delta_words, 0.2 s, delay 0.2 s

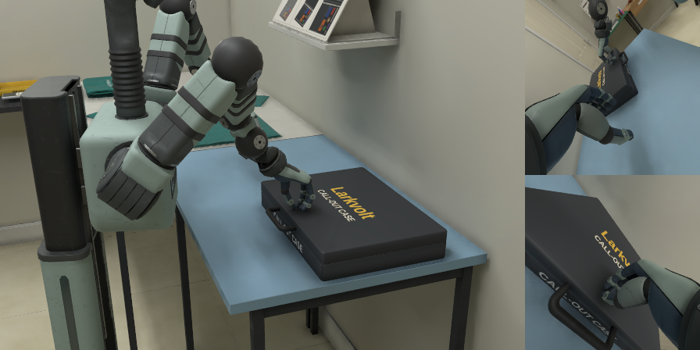R 64 603 1328, 5 100 1, 95 -5 30, 3, tips 12 31 104, 18 47 106, 3 47 105, -10 48 102. L -61 554 1643, 10 98 -15, -54 18 82, 52, tips 12 -7 105, 18 -72 105, 3 -72 105, -10 -72 102. Base. Camera 1484, -1 37 93, 100 2 0

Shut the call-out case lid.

R down 11 tipaway 0t502500501i500500500m500500501r500500500 L right 0 tipaway 0 open 1t500500500i500500500m500500500r500500500 B500500500
